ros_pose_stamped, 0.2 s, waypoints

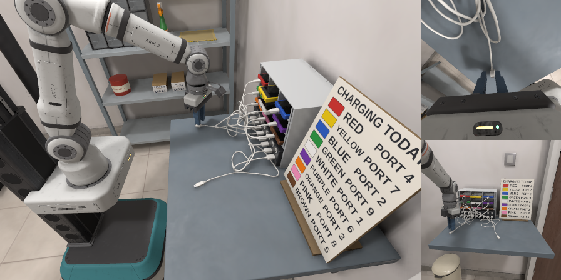R 498 99 37, -4 3 -100, -48 -88 -1, 19. Camera 559 -555 508, -3 75 -66, 100 0 -5
pose: {position: {x: 0.4984, y: 0.0986, z: 0.0367}, orientation: {x: -0.968, y: 0.249, z: 0.026, w: 0.010}}
gripper: {position: 0.0189}

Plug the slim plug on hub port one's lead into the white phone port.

pose: {position: {x: 0.4978, y: 0.0956, z: 0.0234}, orientation: {x: -0.968, y: 0.249, z: 0.035, w: 0.010}}
